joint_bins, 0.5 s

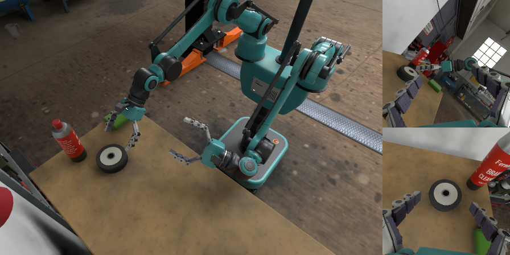R joints 3 58 110 1 46 0, 919 -220 94, 69 -2 -73, -5 -100 -1, 116. L joints 3 70 129 105 74 -39, 802 -20 186, 32 -92 25, -61 0 79, 116. Torso joints 262. Camera 1133 321 829, -48 -40 -78, -65 76 1

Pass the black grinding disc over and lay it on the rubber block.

128 111 130 127 128 128 255 128 128 128 128 128 128 255 128
